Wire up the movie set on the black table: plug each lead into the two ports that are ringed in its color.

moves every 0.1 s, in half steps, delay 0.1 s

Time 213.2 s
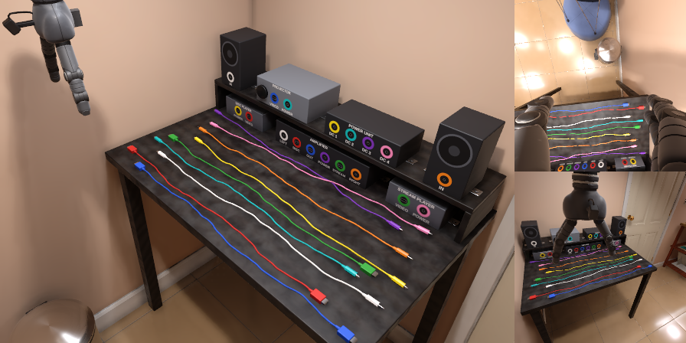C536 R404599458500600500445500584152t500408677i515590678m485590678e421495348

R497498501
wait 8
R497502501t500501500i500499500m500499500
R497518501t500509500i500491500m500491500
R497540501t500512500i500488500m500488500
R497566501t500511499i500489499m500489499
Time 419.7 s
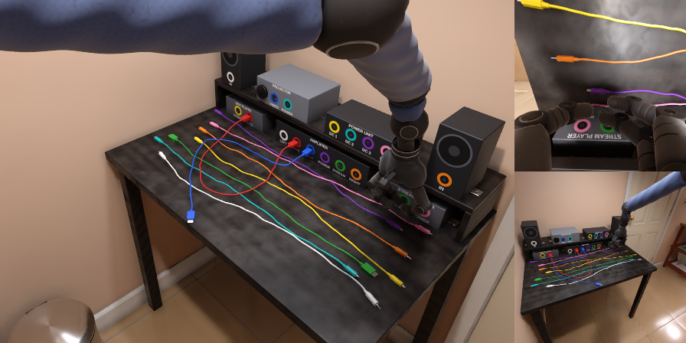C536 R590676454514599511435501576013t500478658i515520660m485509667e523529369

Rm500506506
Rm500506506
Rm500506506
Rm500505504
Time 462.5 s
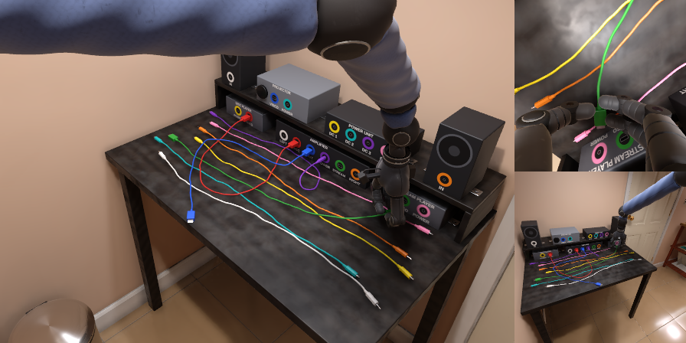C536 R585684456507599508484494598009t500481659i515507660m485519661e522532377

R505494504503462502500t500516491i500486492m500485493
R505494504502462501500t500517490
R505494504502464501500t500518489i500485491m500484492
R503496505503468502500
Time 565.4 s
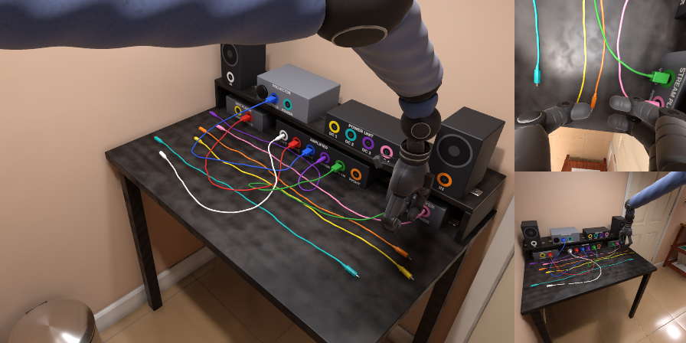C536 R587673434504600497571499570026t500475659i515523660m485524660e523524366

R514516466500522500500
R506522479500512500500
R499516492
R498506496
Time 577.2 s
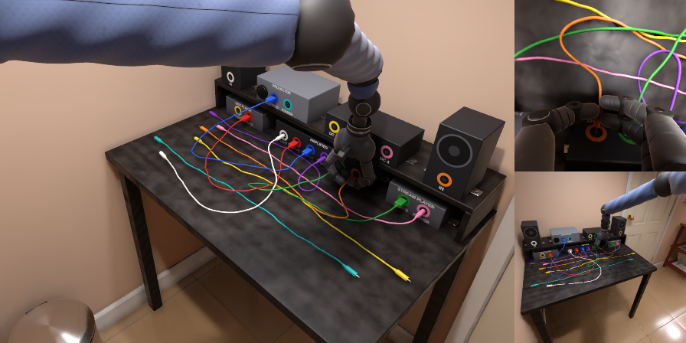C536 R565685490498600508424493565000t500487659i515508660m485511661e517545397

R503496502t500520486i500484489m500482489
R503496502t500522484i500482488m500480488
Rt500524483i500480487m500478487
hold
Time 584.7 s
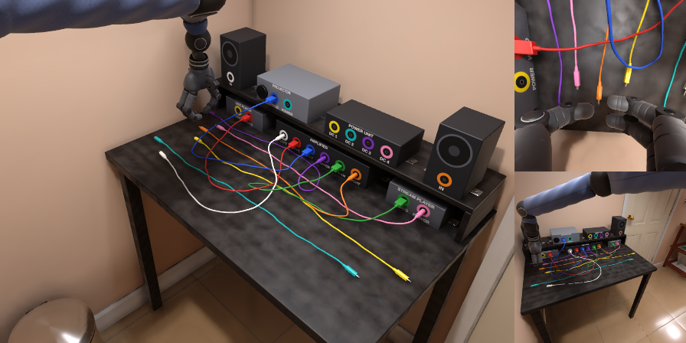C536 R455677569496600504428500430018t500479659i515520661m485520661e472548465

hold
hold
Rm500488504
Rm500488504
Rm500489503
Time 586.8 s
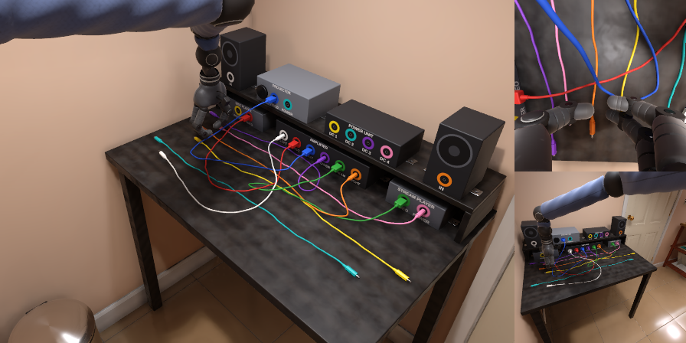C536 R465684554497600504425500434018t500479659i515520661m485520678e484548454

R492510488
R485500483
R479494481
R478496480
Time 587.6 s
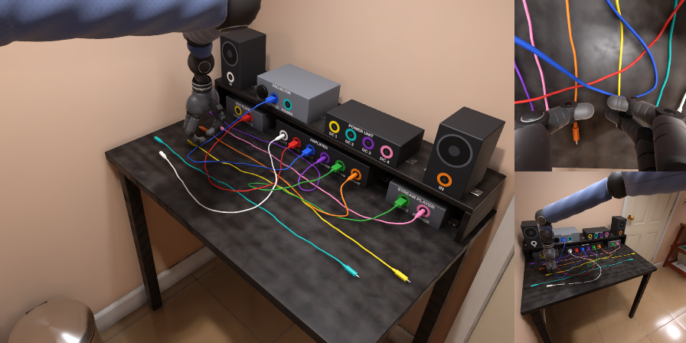C536 R458687547497600504425500434019t500479659i515520661m485521678e487550450

R489496489
Rm500500499
Rm500497500
Rm500496499
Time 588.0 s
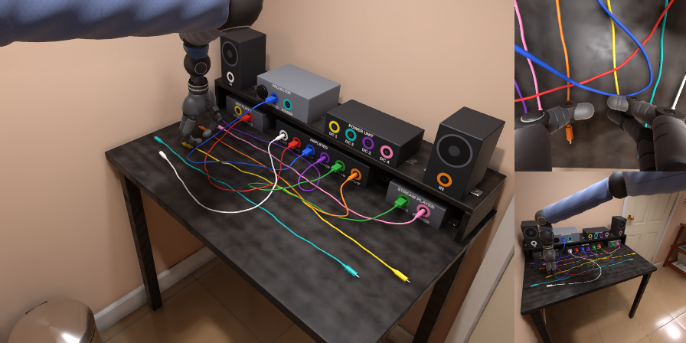C536 R457687546497600504425500434019t500479659i515520661m485523678e488550450

Rm500497500
Rm500499500
R498488496m500518488
R498472499m500515482
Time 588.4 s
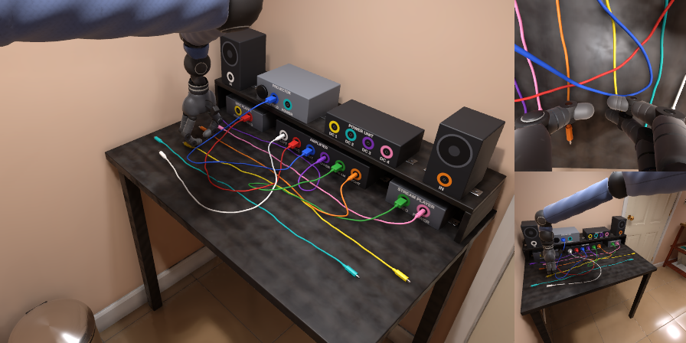C536 R457686546497600504425500434018t500479659i515520661m485520678e488550450

R499460512m500511485
R496456530500498500500m500498493
R493462553500496500500m500492498
R494474572500496500500i500499500m500491500e441498565
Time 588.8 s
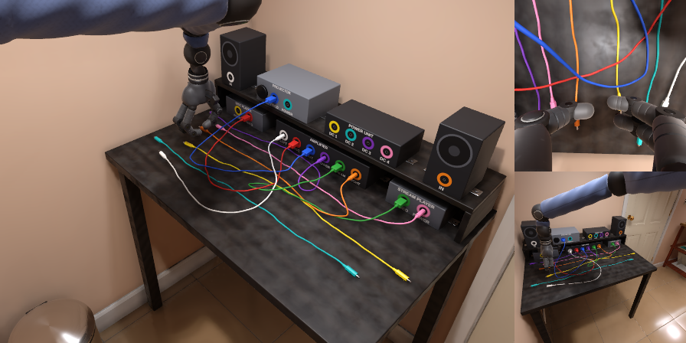C536 R456678553496600504426500433023t500479659i515520661m485529661e485547453

R493488576500496500500t500505497i500495497m500498498
R495494565501496498500t500500499i500500499m500497500
R497496546501496498500t500500499i500499499m500497499
R498496529t500505497i500495498m500491497
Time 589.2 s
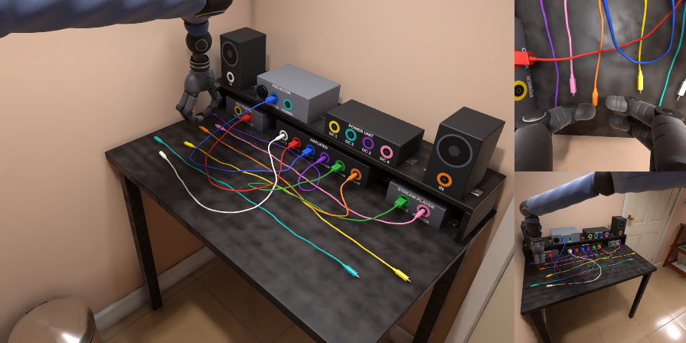C536 R456677567496600503428499431018t500481657i515517659m485524660e476547462

R498496516t500498501i500501501m500499500
Rt500503499i500498499m500497499
Rt500496503i500504502m500500502
hold
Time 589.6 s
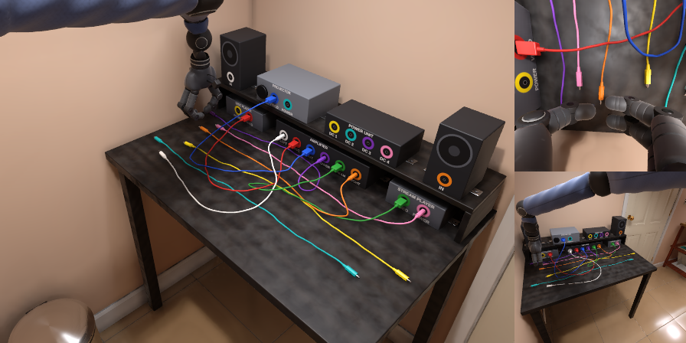C536 R456677570496600504428500430013t500482657i515516659m485520659e471548466

hold
hold
R503508490501500496500i500501500
R508522483501498493500
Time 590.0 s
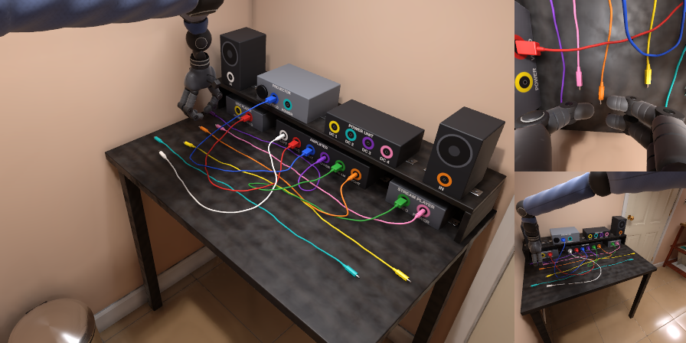C536 R456677570497600504428500430017t500479659i515519660m485520660e471548466

R511536480502498491500
R511544480502500491500
R507540485501500493500
R501528493501500496500
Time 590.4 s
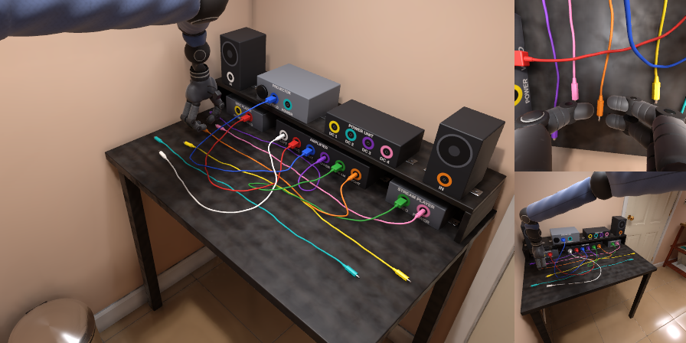C536 R458687566503600504429505430018t500479659i515519660m485520660e471552465

R499520494
R498516493
R492506491498500503500
R487502487495500506500
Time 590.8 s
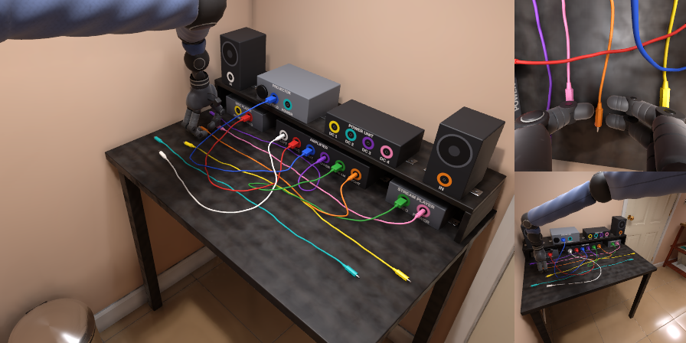C536 R458691565504600505429506430018t500479659i515519660m485520660e471554465

R489502489494500511500
R492502491494500513500
R497500495497500510500
R497500495501500506500
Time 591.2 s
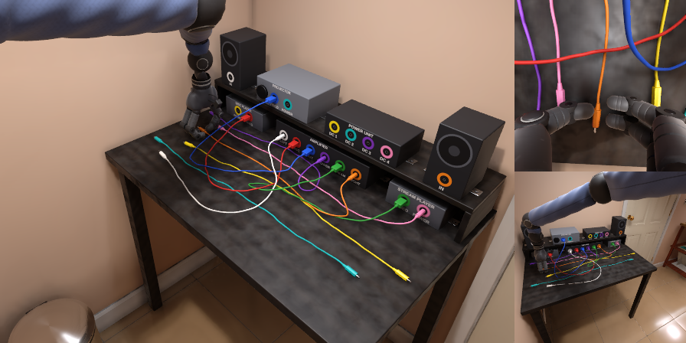C536 R457692564497600501429498430018t500479658i515519660m485520660e470555465

hold
R497500495502500501500
hold
Ri500501501
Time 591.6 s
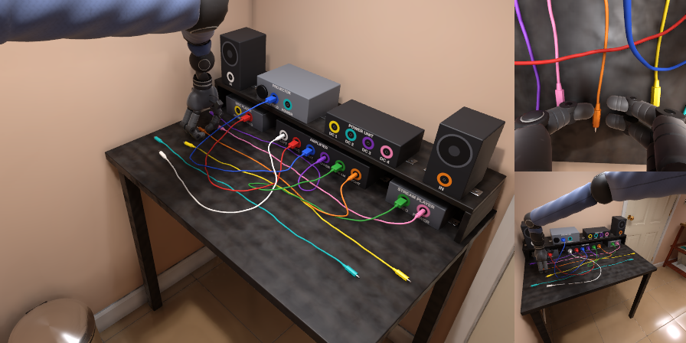C536 R457692564495600502429498430018t500479658i515519659m485520660e471555464

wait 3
Ri500502501
R497498498
hold
R496498499i500502502
Rt500499501
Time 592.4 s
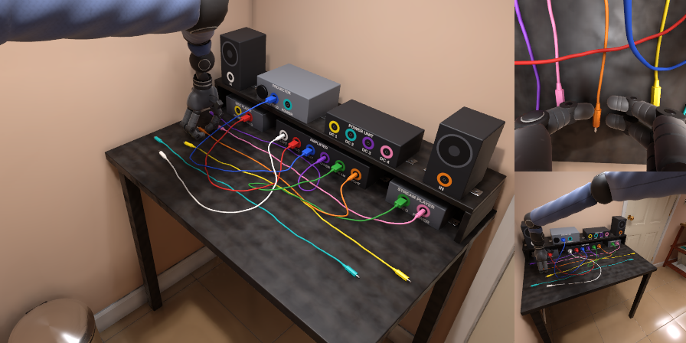C536 R456692564495600502429498430018t500479658i515519660m485520660e471555464

hold
hold
Rt500505500i500496501m500495500
Ri500495500
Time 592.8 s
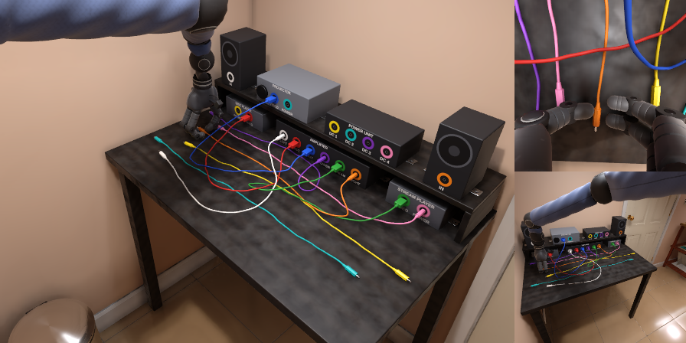C536 R456692564495600502429498430018t500479659i515519660m485519660e471555464

Ri500495500m500495500
Rt500503500i500495500m500495500
Rt500503500i500495500m500495500
Rt500498500m500500499
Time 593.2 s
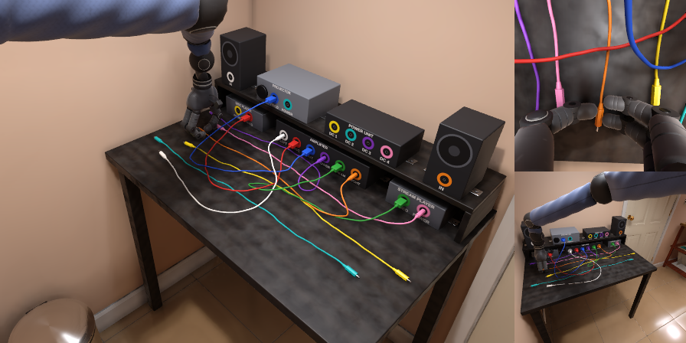C536 R456692564495600502429498430005t500485659i515512660m485513661e471555464

Ri500495500m500501499
Rt500508496i500494497m500492496
Rt500518490i500488493m500485493
Rt500523484i500484489m500480489
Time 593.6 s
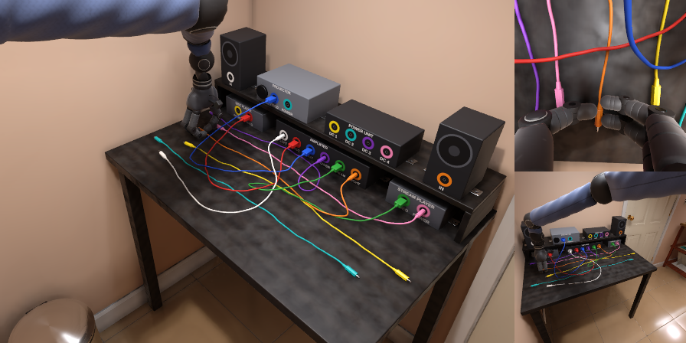C536 R456692564495600502429498430002t500486658i515509659m485511659e471555464

R498494496t500522485
R498486496i500483490m500480489
R497476498t500522485i500483490
R498468499t500522484
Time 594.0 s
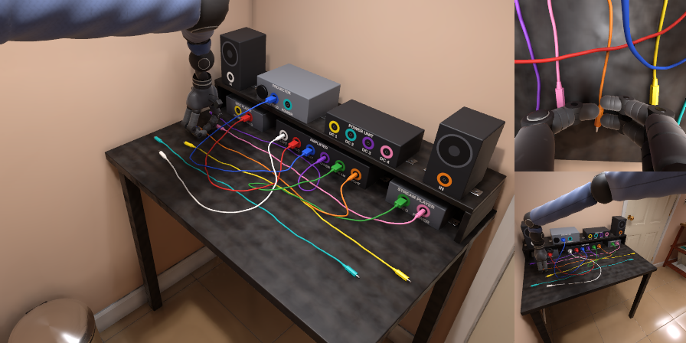C536 R456690564495600502429498430001t500487658i515509659m485511660e472555464

R500468497t500523484i500482489m500479488
R497472498
R497480498
hold
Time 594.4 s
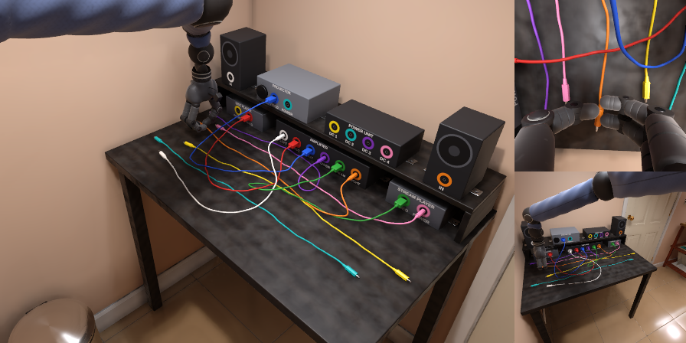C536 R456685564495600502429498430000t500487659i515509659m485511660e474552463

hold
hold
hold
R494476495500502500500
R486454489500504500500e507478498
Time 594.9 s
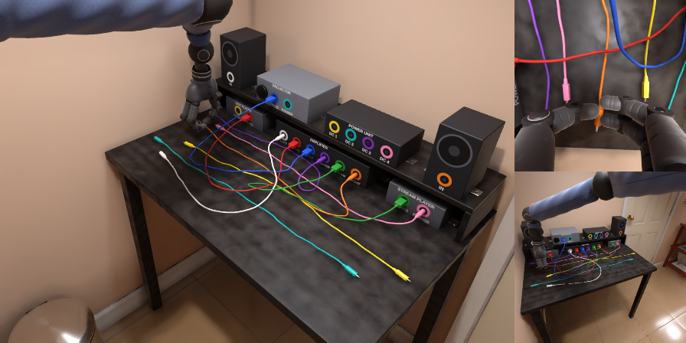C536 R456685564495600502429498430000t500487659i515509659m485511660e474551463

R467438474502510501500
R449434458503518502500
R444438438503526502500
R450446422503530502500
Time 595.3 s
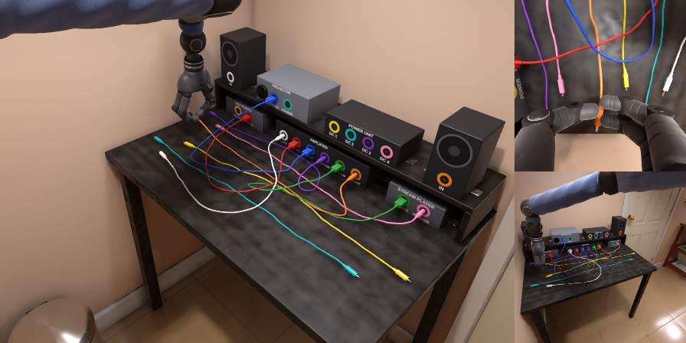C536 R450673559494600504423498436000t500487659i515509659m485511660e481545457

R466460407500534503500
R485474396499536502500
R500484390499534502500e557494425
R511488389499534502500e554488425
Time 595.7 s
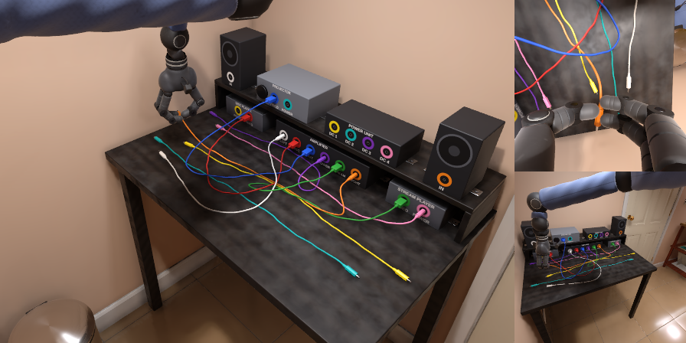C536 R442665540495600508410499457000t500487659i515509659m485511660e495543442

R523490391498534503500
R535492395498534503500
R548490400499532502500
R559492406497530500500
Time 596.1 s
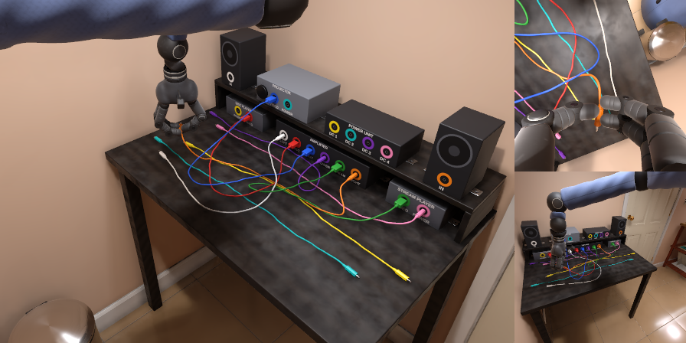C536 R447663516496600509402498482000t500487659i515509659m485511660e507540424

R565492411497530500500
R570490418500530500500
R575488421500528500500
R578486424497526500500
